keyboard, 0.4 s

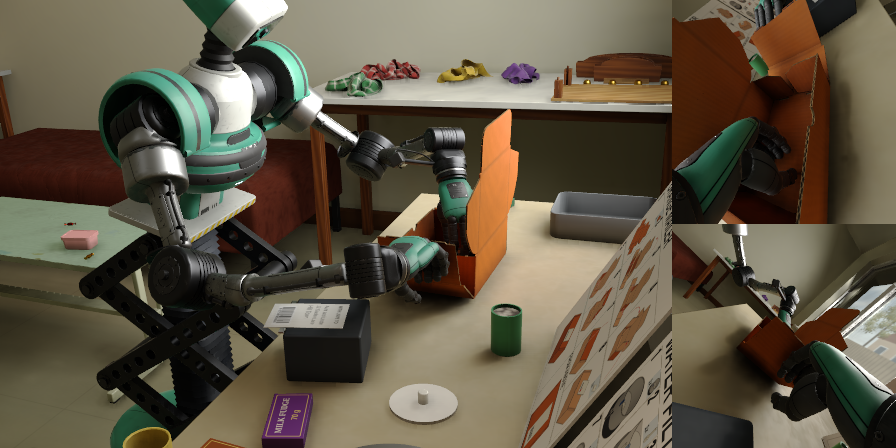R 101 507 1095, 35 83 44, 31 -54 78, 23, tips 15 28 124, 21 65 125, 4 66 125, -12 66 121, -27 68 109. L 192 554 1340, -1 100 0, -16 0 99, 22, tips 15 -28 125, 21 -66 125, 4 -66 125, -13 -66 121, -28 -68 109. Base. Camera 1311, -2 34 94, 100 6 0

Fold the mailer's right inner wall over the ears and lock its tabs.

R> d15 r16 w31 L> x1
